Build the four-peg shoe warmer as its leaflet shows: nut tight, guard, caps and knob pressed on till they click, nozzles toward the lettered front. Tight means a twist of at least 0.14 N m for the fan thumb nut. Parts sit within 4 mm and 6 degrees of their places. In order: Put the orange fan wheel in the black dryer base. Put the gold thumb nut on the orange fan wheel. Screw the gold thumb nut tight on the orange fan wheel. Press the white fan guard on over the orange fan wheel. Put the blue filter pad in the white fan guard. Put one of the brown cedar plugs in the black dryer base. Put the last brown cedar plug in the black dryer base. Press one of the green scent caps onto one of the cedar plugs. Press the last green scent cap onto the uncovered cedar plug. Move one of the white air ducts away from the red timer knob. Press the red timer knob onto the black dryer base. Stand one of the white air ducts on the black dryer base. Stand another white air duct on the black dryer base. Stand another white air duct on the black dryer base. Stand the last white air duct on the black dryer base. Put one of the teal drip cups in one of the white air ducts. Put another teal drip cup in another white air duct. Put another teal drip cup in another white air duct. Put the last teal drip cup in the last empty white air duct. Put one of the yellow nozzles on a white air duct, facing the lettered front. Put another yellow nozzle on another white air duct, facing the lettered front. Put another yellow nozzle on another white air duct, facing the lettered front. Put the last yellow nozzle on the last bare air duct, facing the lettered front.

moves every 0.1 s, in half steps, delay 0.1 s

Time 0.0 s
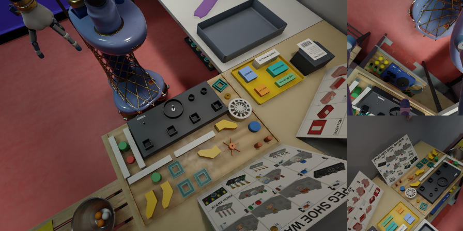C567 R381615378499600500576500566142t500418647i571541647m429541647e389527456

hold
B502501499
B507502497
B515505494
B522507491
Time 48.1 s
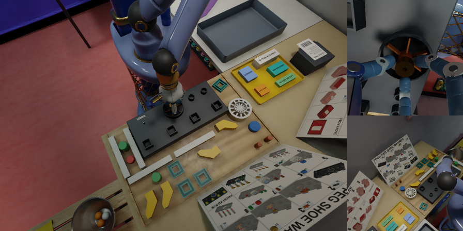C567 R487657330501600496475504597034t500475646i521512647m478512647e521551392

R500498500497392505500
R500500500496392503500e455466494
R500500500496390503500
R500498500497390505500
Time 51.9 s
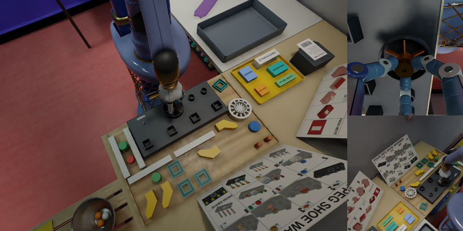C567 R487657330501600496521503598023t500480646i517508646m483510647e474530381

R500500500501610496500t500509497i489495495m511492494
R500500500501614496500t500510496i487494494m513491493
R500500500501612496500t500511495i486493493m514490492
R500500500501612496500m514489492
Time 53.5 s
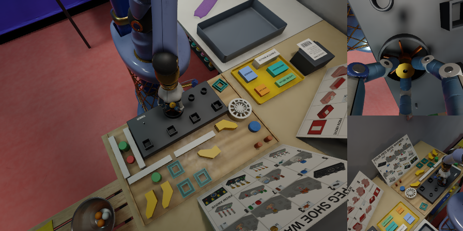C567 R487657329500600497454497411022t500481646i517510646m483511647e490533386

R501504504501614496500
R501504504503596495500e542516508
R503502504502552498500
R503502504
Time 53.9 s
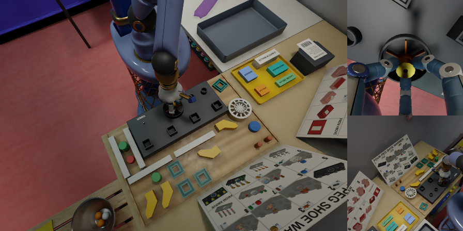C567 R487657329501600496410499456022t500482646i517510646m484511646e497535387

hold
hold
R503502504502506500500t500510495i481491490m516486491
R503502504502514500500t500517491i473486483m524482484
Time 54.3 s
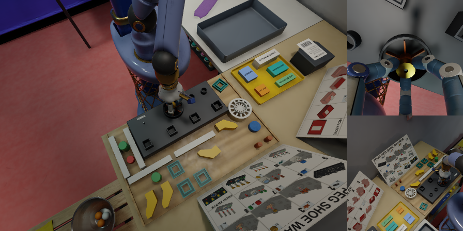C567 R487657329501600496408499460022t500482646i517510646m484510646e498536388

R503502504502516500500t500519490i471485481m526481482
R503502504500516498500m526481481
R503502504500518498500i470485480
R503502504502518500500
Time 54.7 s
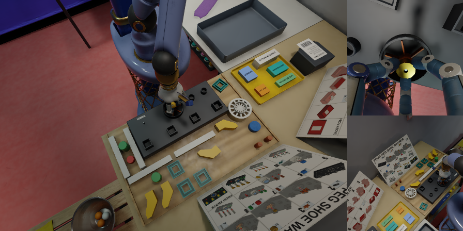C567 R487657329501600496404500471021t500483645i517509646m484510646e499536388

R503502504502516500500
R503502504502516500500
R503502504502516498500
R503502504500516498500
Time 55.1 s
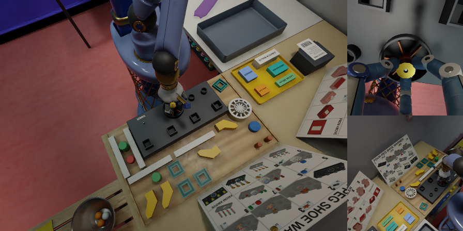C567 R487657329500600496401500485021t500483645i517510646m484510646e501537389

R503502504500518500500
R503502504502518500500
R503502504502516500500
R503502504502516498500
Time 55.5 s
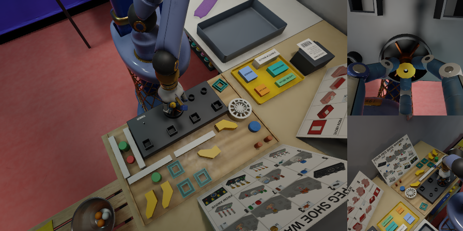C567 R487657329501600496400500499021t500482645i517509646m484510646e503538389

R503502504502516498500
R503502504502518500500i470486481m525482482
R503502504500518500500
R503502504500516500500
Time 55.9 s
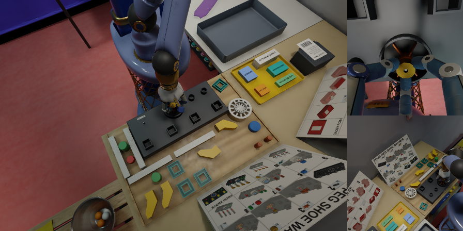C567 R487657329500600496401501512021t500483645i517509646m485510646e505539389

R503502504502516498500
R503502504502516498500
R503502504502518500500e516510502
R503502504502518500500i469488480m524481482
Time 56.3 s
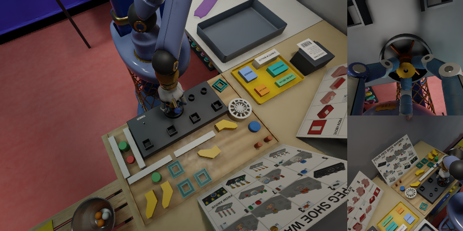C567 R487657329501600496403502525021t500482645i518508646m485511646e506540390

R503502504502516498500
R503502504502516498500
R503502504502518500500t501519490i468490480m523480483
R503502504502516500500
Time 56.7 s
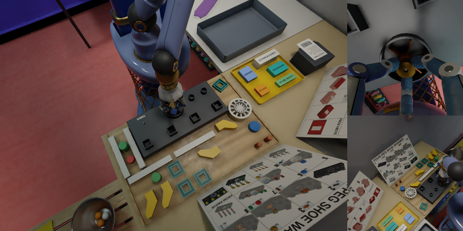C567 R487657329501600496407502538021t500482645i518508646m486511646e509541390

R503502504500512500500
R502502502500508500500t501519490m522479483
R502502502502506500500
R502502502502506498500
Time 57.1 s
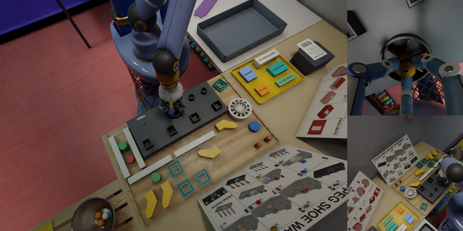C567 R487657329500600496411502546021t500482645i518508646m486511646e511543391

R503502504500506498500
R503502504500506500500t501518490i467491480m521478483
R502502502502506500500
R502502502502506500500
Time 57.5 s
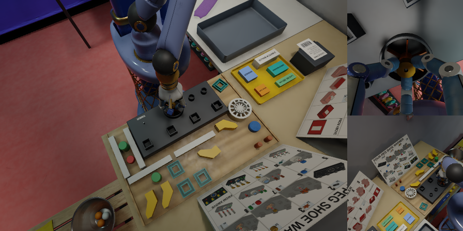C567 R487657329500600496414502550021t500482645i518509646m486511646e511543391

R503502504502506500500
R503502504502506500500t501519490
R500500500500500500500
Rt501519490i467491479
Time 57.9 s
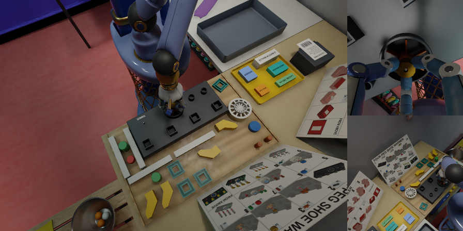C567 R487657329500600496415502553021t500482645i517509646m486510646e512543391

Rt501519490
Rt501519490
Rt501519490
Rt501516492i472490483m519482486
Rt500507497i487496495m508492496
Rt500499500i500499500m500500501
Ri501501500m499500500
Rt500499500i501501500m498500500
R500500500t500498499i501501499m498500499
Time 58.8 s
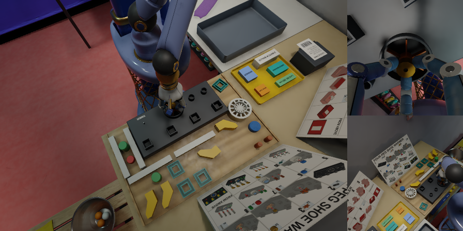C567 R487657329500600496415502552025t500480646i519511647m484511647e511543391

Rt500497499i501502499m497501499
Rt500497500
Rt500499500i501501500m499501500
Rt500499501m498501501
R500498500t500499501
R502488500500496500500i501500500m498500500
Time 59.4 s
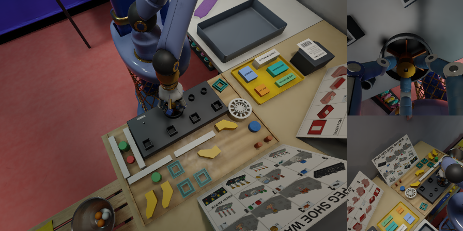C567 R487657329500600496415502552031t500477646i520512646m481512646e511543391

R506476501500492500500t500499500m498500500
R530466500500486500500t500499500
R561460500500478502500t500497500i502501500m498501500
R589464500502462502500t500492500i507504500m493503500
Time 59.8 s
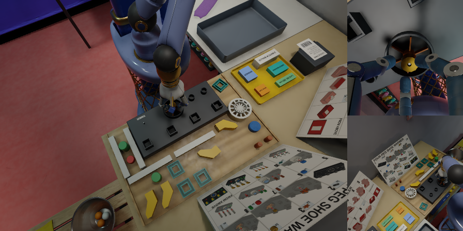C567 R490652329501600496412502547033t500476646i521512646m479513646e510542395

R611470499502446500500t500487500i511506500m489506500
R621480499502430500500t500485500i514508500m486508500
R624490503502418500500
R626498505500412498500e516512496
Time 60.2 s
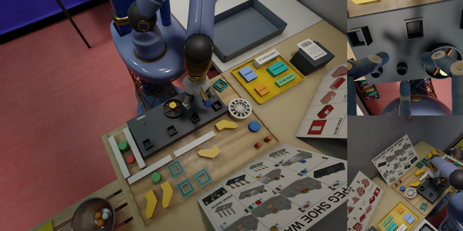C567 R512645329500600498400500510057t500462646i531518646m469518647e511542402

R626504503500412498500
R625514501502420500500
R623524497502432500500
R606532495500450498500
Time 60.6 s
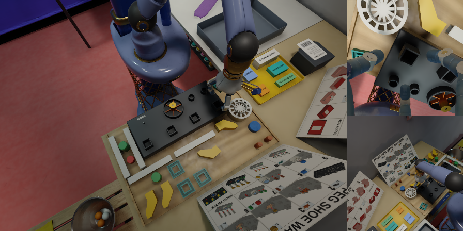C567 R543647330499600500418499443070t500457646i537521646m463521646e520549398

R584538496499466496500
R552540497501478496500
R522536497502488498500
R506522499500494498500
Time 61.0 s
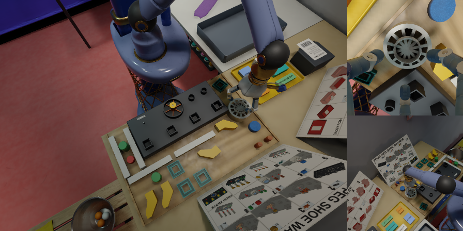C567 R558654329499600500432499427070t500457646i537521646m463522646e525555395

R500508500
hold
hold
R501506496498500500500
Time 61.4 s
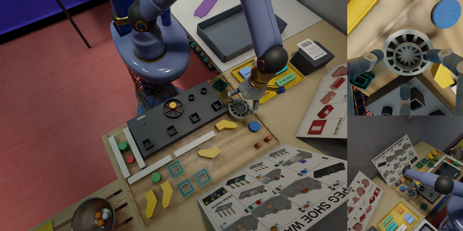C567 R559657329500600500434500425070t500457646i537521646m463522646e526557394

R501512492
R501524492498500502500
R499532496
R500528500
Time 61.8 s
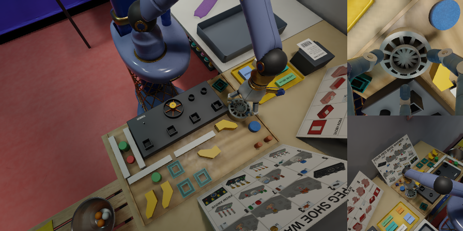C567 R559660328499600499434498425070t500457646i537521646m463522646e528558393

R498518500e508510501
R498510500e506508503
hold
hold
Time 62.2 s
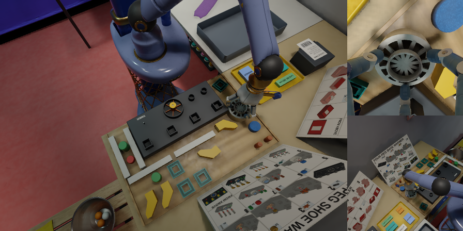C567 R558665328498600499434498425070t500457646i537521646m463522646e530561393

Rt500502500i498499500m502499500
Rt500505500i496498500m504498500
hold
Rt500505500i496498500m504498500
Rt500504500i496498500m504497500
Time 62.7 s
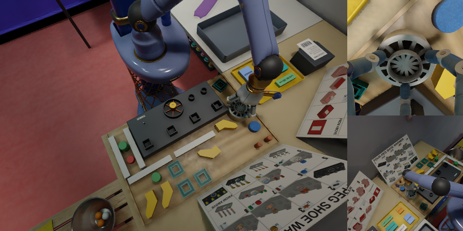C567 R559665328498600499434498425062t500462646i534520646m466520646e530561393

Rt500505500i496498500m504497500
Rt500504500i496498500m504498500
Rt500504500i496498500m504498500
Rt500499500i496498500m504498500
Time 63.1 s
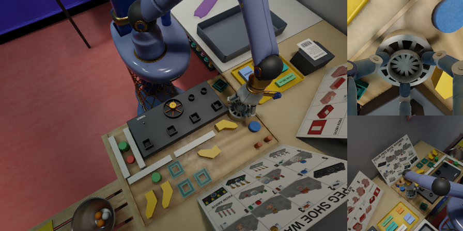C567 R559665328498600499434498425053t500466646i530518646m470517646e530561393

Ri499499500m499500500
Rt500509498i491494497m510494497
Rt500518495i481489492m520488492
Rt500523491i473485486m528484486
hold
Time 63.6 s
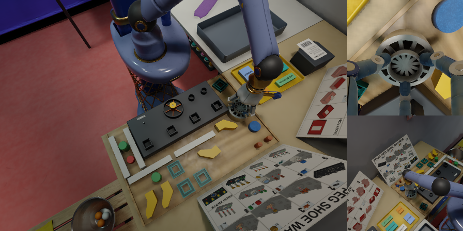C567 R559665328498600499434498425047t500469646i527516646m472516646e530561393

Ri474485487
hold
hold
R500484500
R498466500
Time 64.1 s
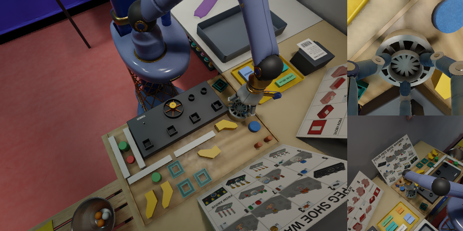C567 R559665328498600499434498425047t500469646i527516646m473516646e530561393

R490438501
R478414503
R452406505500500500500
R424410507e441438522
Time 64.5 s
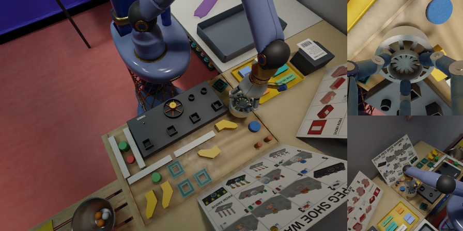C567 R556650328499600499434498425024t500478643i517511642m485509642e525554395

R404430507502496502500t500510498i489493496m510494497e434442519
R390450505504494501500e427444510
R528514498500502500500t500489508i510507510m489508511e520516497
Rt500494506i508506509m492506509
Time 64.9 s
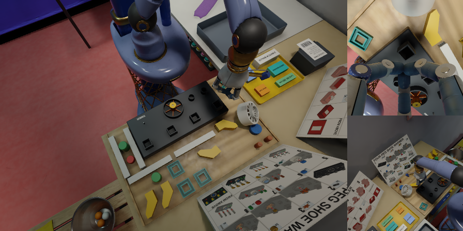C567 R542638329502600499435500424002t500488642i507503640m493503640e513543399

Rt500501504i506504506m495505506
Rt500497505i499500502m501500502
Rt500463503i496498500m503498500
R504502499t500457499i496498500m504498500
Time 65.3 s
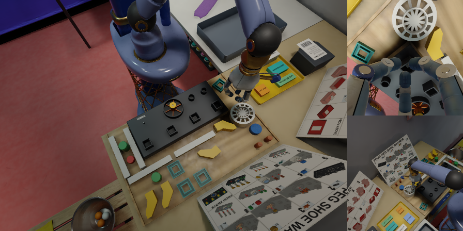C567 R547641329500600499435499424020t500473651i512507647m489507647e516546398

Rt500474496i496498500m504498500
Rt500499497i496498500m504498500
Rt500502499i496498500m504497500
Rt500504500i495498500m504497500
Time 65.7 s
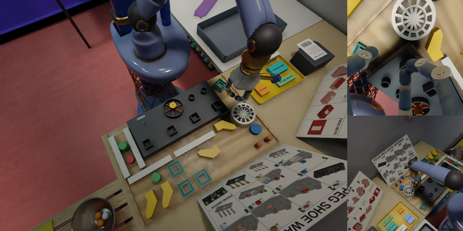C567 R547641329500600499435499424029t500450647i508505647m493504647e516546398

Rt500505500i496498500m504498500
hold
Rt500505500
Rt500505500
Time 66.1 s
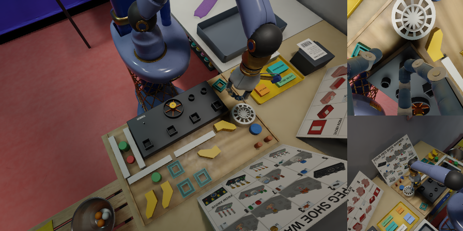C567 R547641329500600499435499424024t500455647i507503648m494503648e516546398

Rt500505500
Rt500505500
Rt500506500
Rt500506500
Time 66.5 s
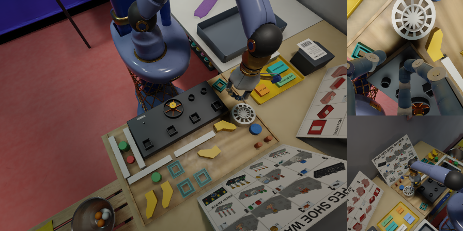C567 R547641329500600499435499424019t500461647i507503648m494503648e516546398

Rt500506500
Rt500506500
Rt500506500
Rt500506500
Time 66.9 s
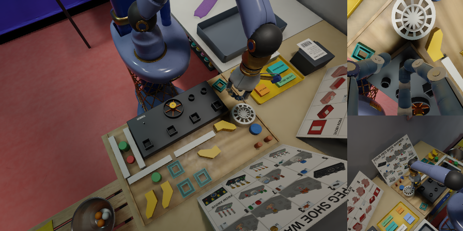C567 R547641329500600499435499424014t500469647i507503648m494503648e516546398

Rt500506500
Rt500506500
Rt500506500
Rt500506500
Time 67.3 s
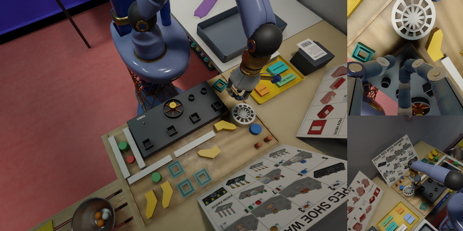C567 R547641329500600499435499424009t500477647i507503648m494503648e516546398

Rt500506500
Rt500506500
Rt500507500i501501499m499502499
R500492500t500499500i508506499m491506499
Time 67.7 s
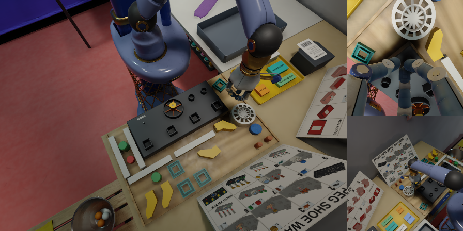C567 R547641329500600499435499424004t500485647i507503648m494503648e516546398

R504480497t500491500i513508499m487509499
R517478492500494500500t500485499i516510499m484510499
R536484483500486500500t500483500i517510500m483510500
R549512475498470500500t500483500i517510500m483509500
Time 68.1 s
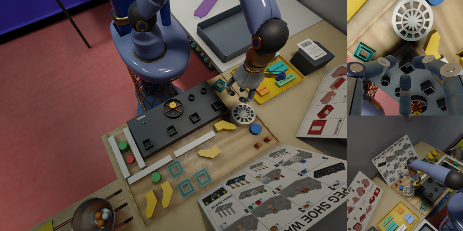C567 R550637328500600499437499422032t500474647i520512646m480512646e516545398

R550546471498452502500t500485500i514508500m485508500
R543572474498446500500
R530584482500448500500
R515570490500462498500t500499500i502501500
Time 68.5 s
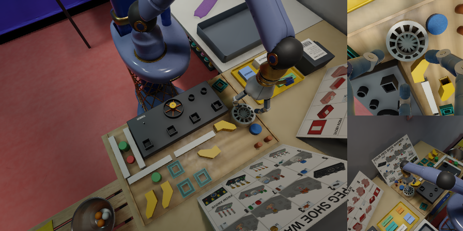C567 R560649322499600498467498406068t500457647i536521647m464521647e523553391

R507546495500480498500
R502524500500492498500
hold
hold
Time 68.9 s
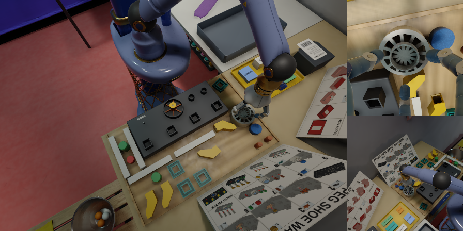C567 R561658321499600499480498402070t500457647i537521647m462521647e526558386

hold
hold
R500506500
R500516500
R500526500
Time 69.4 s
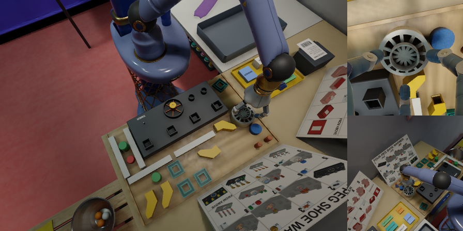C567 R561659321499600498480498402070t500457647i537521647m462521647e526558386

R500532500
R500528500
R500518500e510514499
R498510500
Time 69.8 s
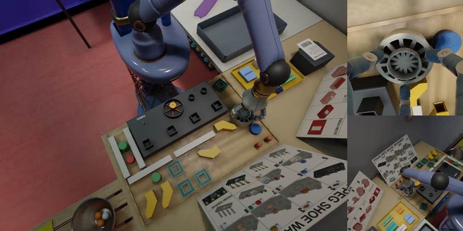C567 R561664321499600498480498402070t500457647i537521647m462521647e528561385

hold
hold
Rt500503500i498499500m502499500
Rt500505500i496498500m504498500
Rt500505500i496498500
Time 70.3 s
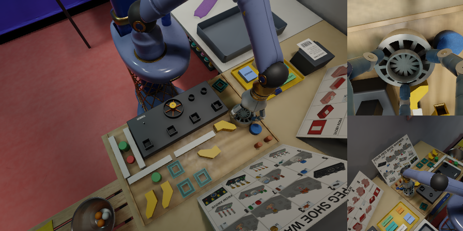C567 R561665321499600498480498402068t500459647i536521647m463521646e528562385

Rt500505500i496498500m504498500
Rt500505500i496497500m504498500
Rt500505500i496497500m504498500
Rt500505500i496497500m504498500
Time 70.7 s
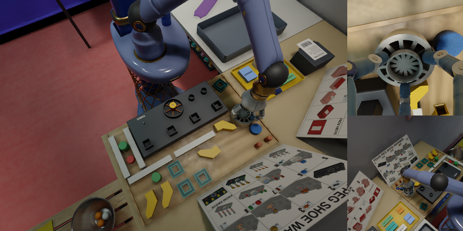C567 R561665321499600498480498402056t500465647i531518647m468518646e528562385

Rt500501500i495498500m504498500
Ri495498500m504498500
Ri500500499m504498500
R500500500t500506498i494497498m505497498
Rt500515495i484491493m515492494
